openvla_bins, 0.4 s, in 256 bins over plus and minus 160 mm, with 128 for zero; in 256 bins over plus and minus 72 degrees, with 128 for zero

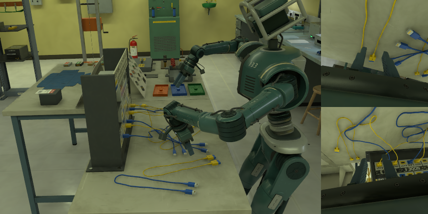R 90 -126 1838, -53 83 18, 25 35 -90, 35. L 120 178 1396, 34 79 51, -30 -42 85, 37. Base. Camera 1615, -3 -93 -37

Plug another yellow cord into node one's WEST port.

128 128 128 128 128 128 81 158 108 138 131 139 104 87 128 128 128
